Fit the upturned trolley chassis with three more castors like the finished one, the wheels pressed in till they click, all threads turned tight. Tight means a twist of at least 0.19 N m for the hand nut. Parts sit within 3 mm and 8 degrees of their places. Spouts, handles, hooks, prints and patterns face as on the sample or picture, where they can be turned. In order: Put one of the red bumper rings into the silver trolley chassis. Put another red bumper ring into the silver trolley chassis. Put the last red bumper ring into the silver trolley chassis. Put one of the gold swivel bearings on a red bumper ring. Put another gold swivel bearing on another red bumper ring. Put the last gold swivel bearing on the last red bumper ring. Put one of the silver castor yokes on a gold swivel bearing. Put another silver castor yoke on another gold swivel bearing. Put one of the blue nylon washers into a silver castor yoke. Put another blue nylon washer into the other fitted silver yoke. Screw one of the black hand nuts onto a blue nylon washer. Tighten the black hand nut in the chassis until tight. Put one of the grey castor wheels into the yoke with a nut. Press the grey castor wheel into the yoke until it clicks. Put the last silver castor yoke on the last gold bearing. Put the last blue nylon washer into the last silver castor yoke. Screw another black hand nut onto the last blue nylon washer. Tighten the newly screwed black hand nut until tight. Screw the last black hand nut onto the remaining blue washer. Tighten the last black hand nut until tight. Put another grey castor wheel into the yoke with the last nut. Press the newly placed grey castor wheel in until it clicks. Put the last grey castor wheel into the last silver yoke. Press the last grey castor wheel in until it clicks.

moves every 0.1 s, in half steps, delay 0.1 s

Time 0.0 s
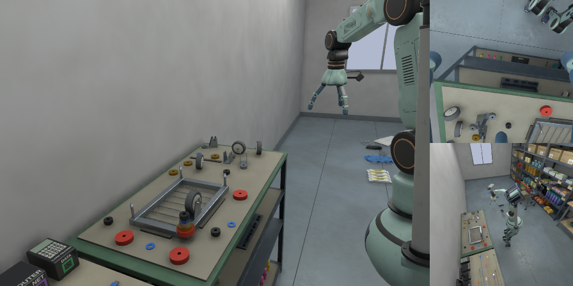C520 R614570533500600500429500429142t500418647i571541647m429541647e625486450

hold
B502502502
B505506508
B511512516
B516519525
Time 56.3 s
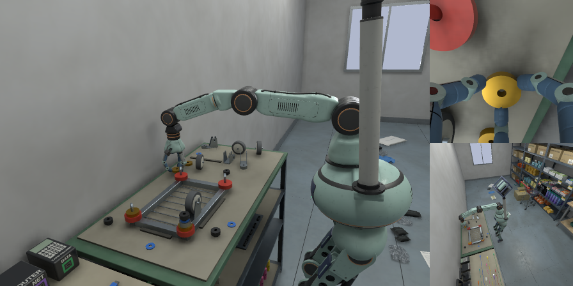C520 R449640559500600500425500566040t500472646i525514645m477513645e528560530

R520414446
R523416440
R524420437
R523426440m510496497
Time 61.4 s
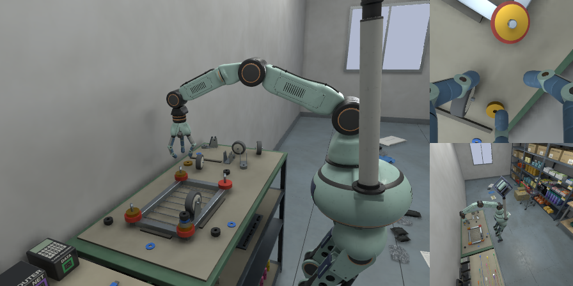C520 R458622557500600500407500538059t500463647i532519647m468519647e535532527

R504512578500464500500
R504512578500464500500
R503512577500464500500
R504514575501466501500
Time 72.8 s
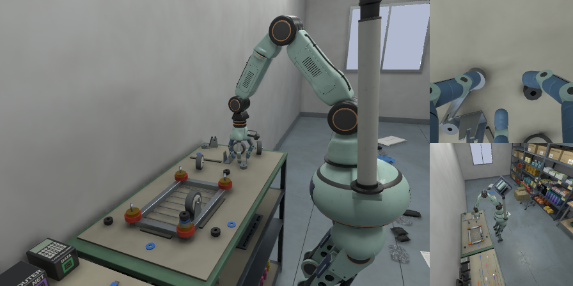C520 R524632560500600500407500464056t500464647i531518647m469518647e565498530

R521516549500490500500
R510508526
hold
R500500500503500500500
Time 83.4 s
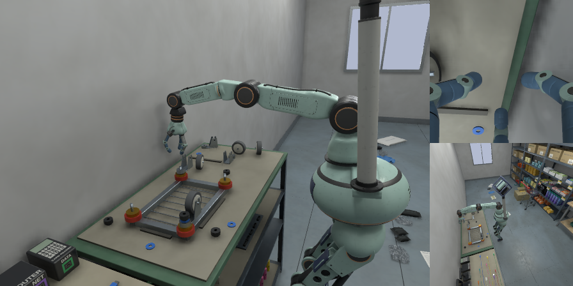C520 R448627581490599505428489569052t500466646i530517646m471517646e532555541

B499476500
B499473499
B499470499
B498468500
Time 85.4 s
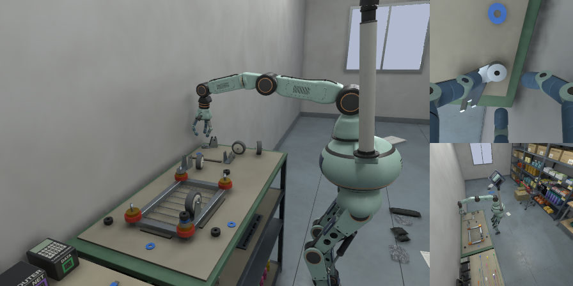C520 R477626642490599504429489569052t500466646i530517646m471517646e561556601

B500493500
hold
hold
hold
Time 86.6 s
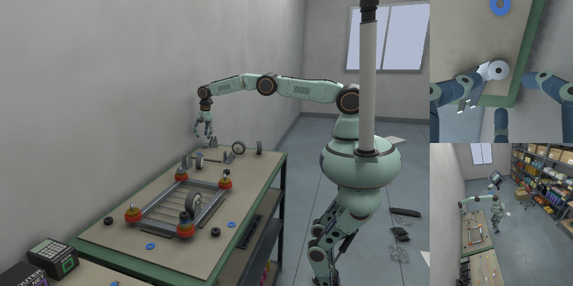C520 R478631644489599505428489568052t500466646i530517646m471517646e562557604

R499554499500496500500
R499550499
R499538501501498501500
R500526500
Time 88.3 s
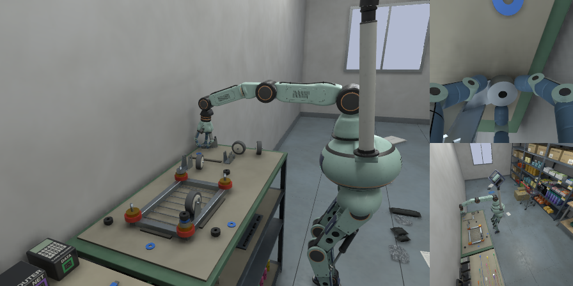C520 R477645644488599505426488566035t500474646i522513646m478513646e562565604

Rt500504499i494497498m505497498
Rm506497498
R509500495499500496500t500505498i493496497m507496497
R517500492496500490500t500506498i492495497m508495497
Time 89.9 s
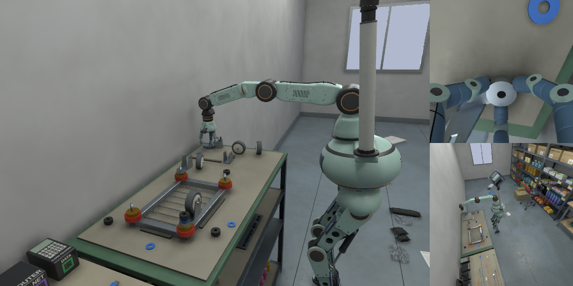C520 R485645640500600500425500566032t500476645i520512645m479512646e562564604

Rt500504499i493498498m508496497
Rt500509497i488495495m513493494
Rt500510496i486494494m515492493
Ri486494494
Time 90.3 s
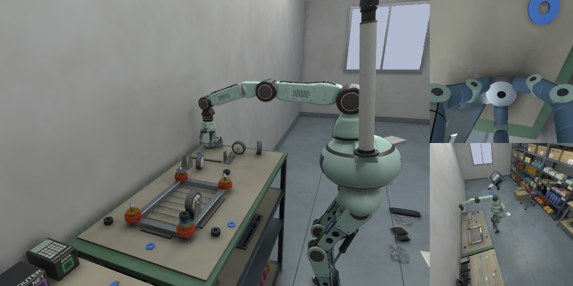C520 R485645640500600500425500566030t500477645i520512645m479511645e562564604

Rm516493493
hold
hold
R500486497
R500472492500498500500
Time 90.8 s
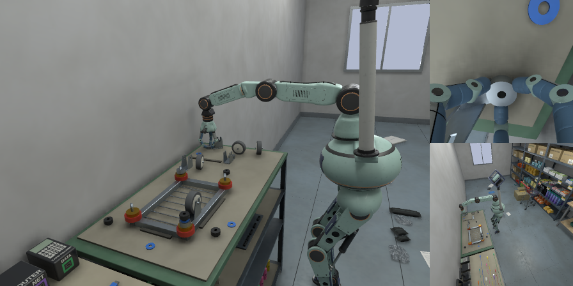C520 R485645640500600500425500566030t500478645i519512645m479511645e562564604

R504458475500494500500t500510496i485493493m517492492
R509454451500490500500t500512495i483491492m519491490
R514456424500484500500t500514493i481490490m522490488
R516466406499478499500i480490489m523489487
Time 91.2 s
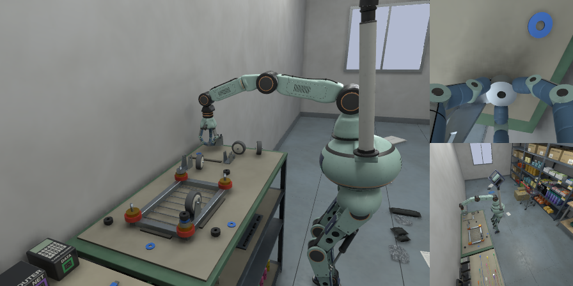C520 R485638635499600500422500563030t500478645i519512645m479512645e562551601

R518470396500476497500t500514493
R518472396501476499500
R517472397500478500500
R518472396499478499500
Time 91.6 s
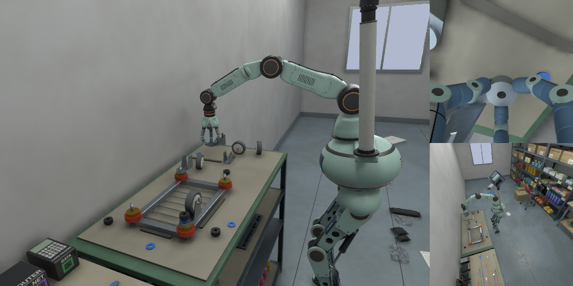C520 R489631613500600501413499549029t500478645i519512645m480512645e565533590

R518472396499476499500
R517474397499476499500
R518476396499476499500
R518478396499476499500
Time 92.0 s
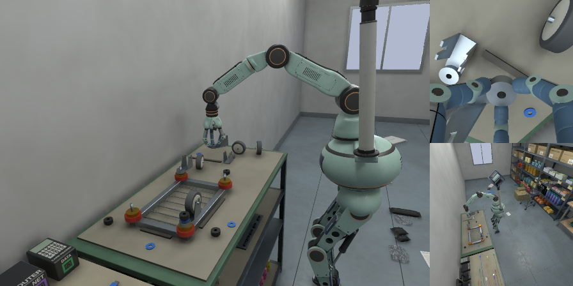C520 R492626591499600500406499533029t500478645i519512645m480512645e568522579

R518478396499476499500
R518478393499476499500
R518480396500478500500
R517480394500478500500
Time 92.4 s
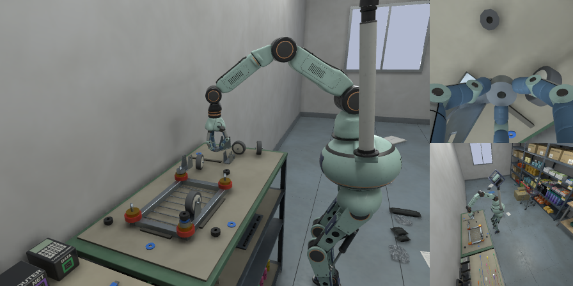C520 R496622568500600500401500515029t500478645i519512645m480512645e571515568

R518482396499476499500
R517480394499476499500
R517480394500476500500
R518482396500476500500
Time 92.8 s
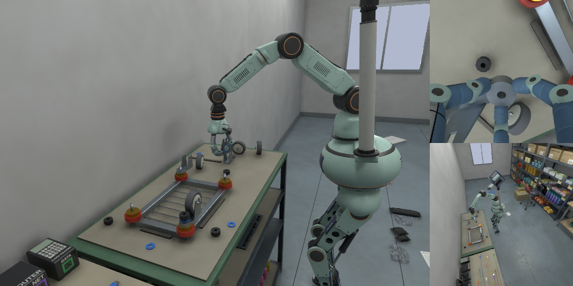C520 R499618545500600500400500498029t500478645i519512645m480512645e574512557

R518482396500476497500
R517480397499478499500
R514484418500482500500i480490490m524490487
R511488441500486500500
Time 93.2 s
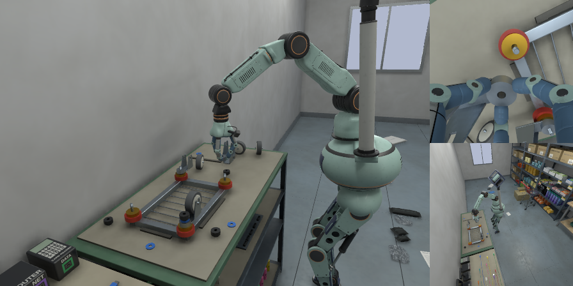C520 R503614522500600500402500480029t500478645i519512645m480512645e576512547

R505494470
R500498492
hold
hold
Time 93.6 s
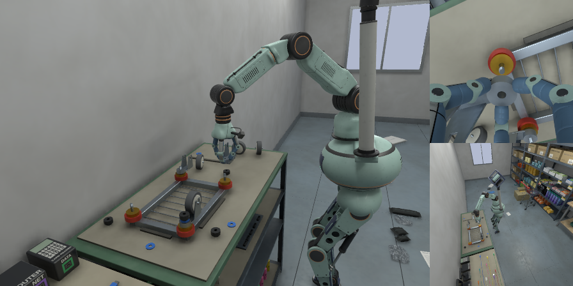C520 R504612514500600500403500474029t500478645i519512645m480512645e576512543

R500512500501500499500
R500526500506498497500
R499536501506498497500
R500538500506500497500
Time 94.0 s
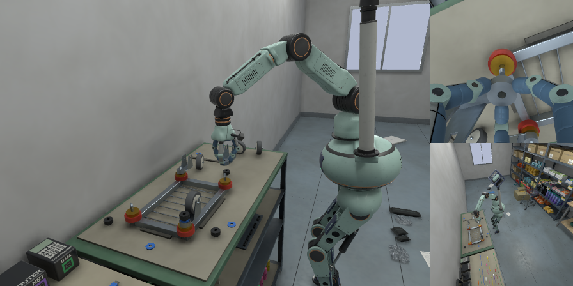C520 R504615514501600502404501474029t500478645i519512645m480512645e575514542

R500534500
R500526500
R500518500
R500514500
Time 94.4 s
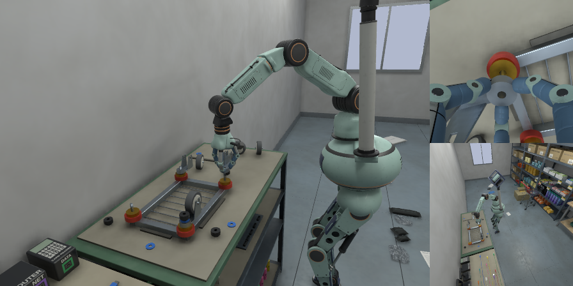C520 R504623514502600504404503474029t500478645i519512645m480512645e572518541

R500510500
R501508501
hold
hold
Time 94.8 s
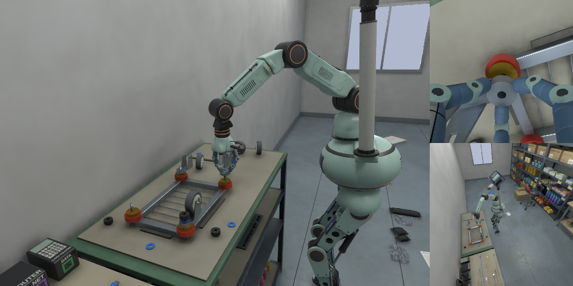C520 R504626514502600504404503474029t500478645i519512645m480512645e572520541

hold
R500506500
R500516500
R500524500
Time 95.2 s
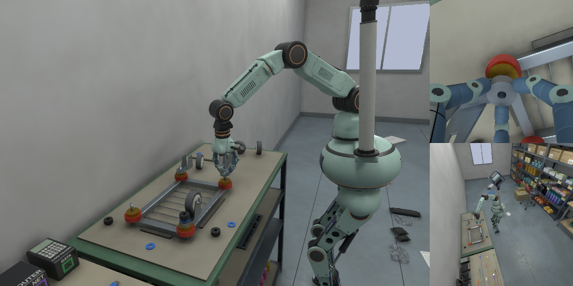C520 R504627514502600504404503474029t500478645i519512645m480512645e571520540

R500526500
R500522500
R500512500
R500504500
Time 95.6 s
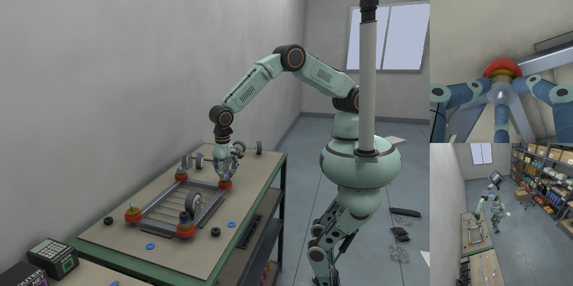C520 R504632514502600504404503474029t500478645i519512645m480512645e570523540

hold
Rt499513494i479491490
hold
R500500500t500510496i484493493m519492491
Rt500503499i494497498m507497498
R500498500t500499500i501500500m499501500
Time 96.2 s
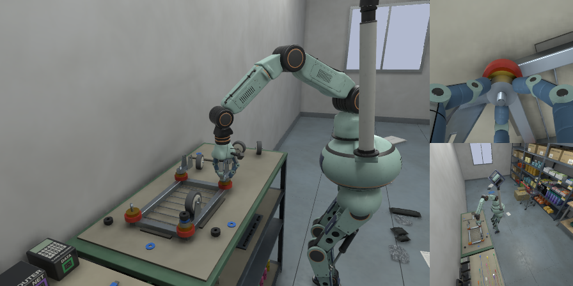C520 R504632514502600504404503474030t500478645i519512645m480512645e570523540

Rt500497500i503502500m498502500
R500496500t500496500i504502500m496503500
R500482500t500493500i506504500m494503500
R500466500t500494501i506503501
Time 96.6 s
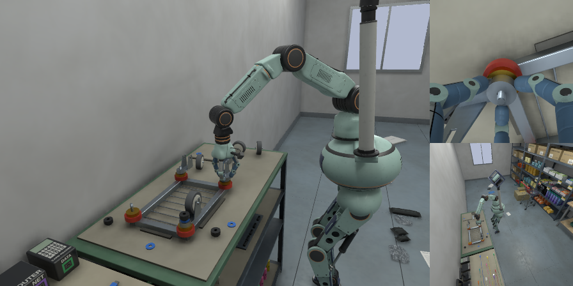C520 R504632514502600504404503474038t500474645i523514645m476514646e570523540

R501448499
R500438500499500501500t500498501i502501501m499501501
R500448500494500503500
R501466501493500504500t500499500
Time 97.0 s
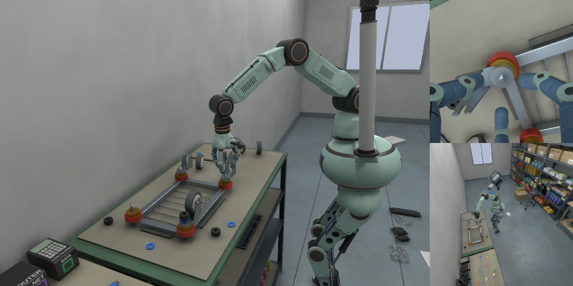C520 R504620514501600503404502474048t500469646i528516646m472516646e573518541

R500484503
hold
hold
hold
hold
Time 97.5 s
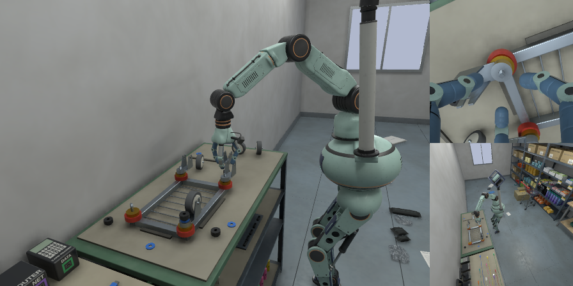C520 R504617514500600500404500473049t500468646i528516646m472517647e575514543

Rt500497501i502501501m497501500
Rt500485504i513507504m487507503
Rt500469504i528516504m472516504
Rt500462501i536521500m464521500
Rt500468497i531518496m470517496
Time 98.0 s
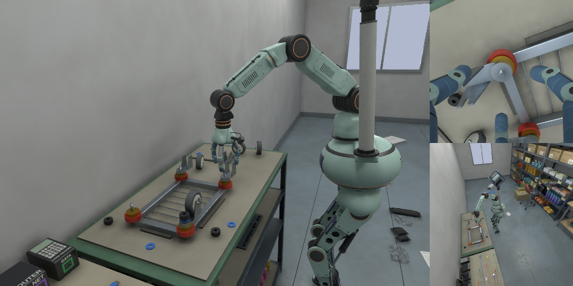C520 R504617514500600500404500473093t500445651i547527651m453527651e575514543

Rt500480496
hold
Rm497502499
hold
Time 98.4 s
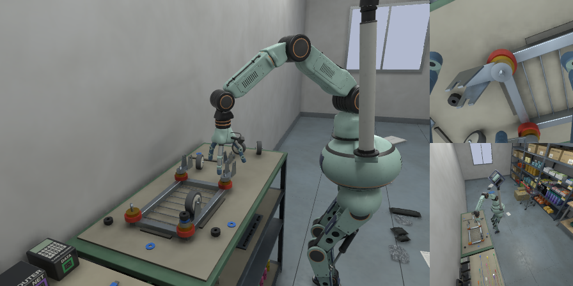C520 R504617514500600500404500474142t500419647i571541647m430540647e575514543

R505502490t500512500i490494500m510494500
R514506474
R526514454t500510499i491495499m509494499
R536520436t500506499i491495499m509495499
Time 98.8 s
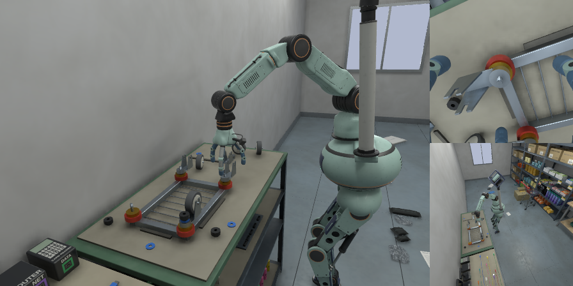C520 R506618510500600500404500474126t500429647i562536647m439535647e575514541

R541524427t500505500i490494500m510494500
R544532424499500499500t500505500i490494500m511494500
R540542428t500506500i489494500m511494500
R536552433t500507500i490494500m511494500
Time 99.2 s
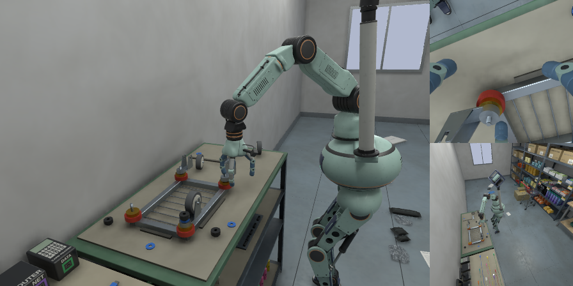C520 R515624494500600500404500474104t500436647i550529647m451528646e577516533

R530552445t500508500i490494500m511494499
R523542460t500509500i490494496m511494495
R514526476t500509500i490494492m510494491
R507510490t500509500i488493487m511493488
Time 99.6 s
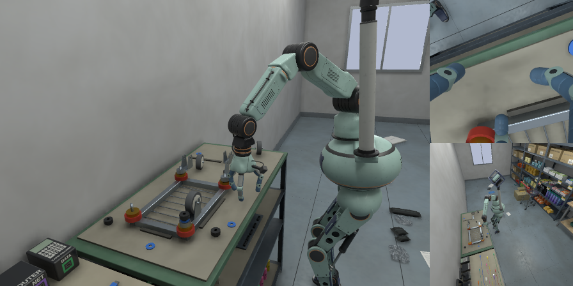C520 R520634484500600500404500474076t500446647i537522644m465521643e577521526

Rt500509498i489494490m509494491
Rt500512492i496498494m503498495
Rt500512489i497498498m502499498
Rt500512488i498499499m502499499
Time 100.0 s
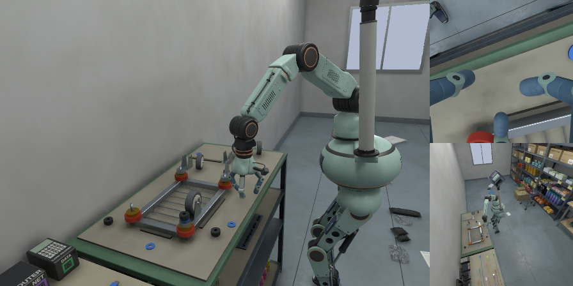C520 R521635483500600500404500474051t500460642i526515633m474515633e577522525

Rt500509496i497498499m503498499
Rt500504502i491495496m509495496
Rt500497502i499500500m501500500 B500501500
Rt500500497m498501501 B500506500
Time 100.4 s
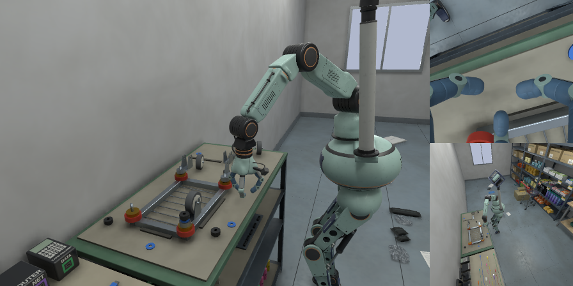C520 R521635483500600500404500474036t500470637i521512631m479512631e577522525

R499502499t500502496 B501513500
Rt500504497i502501501 B501520500
Rt500503498i494496497m506497497 B502526500
Rt500501499i501500500m500501500 B502530500
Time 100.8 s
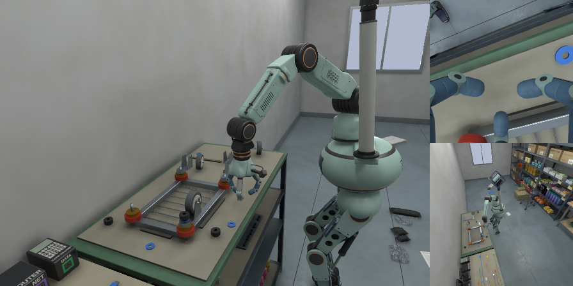C520 R518635477500600500404500474040t500471633i523514632m476513632e575522520

R500500500m499501501 B502533501
B502533501
B502531500
B501527500
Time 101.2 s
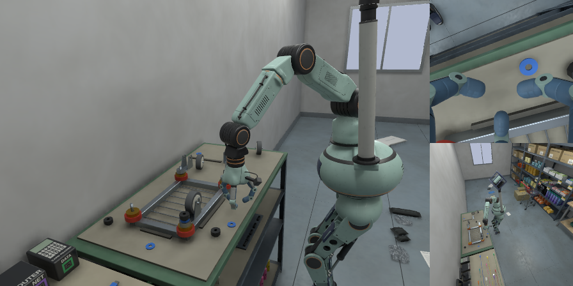C520 R512635464500600500404500473040t500472632i524514632m476514632e569522508

B501522500
B501516500
B501508500
hold
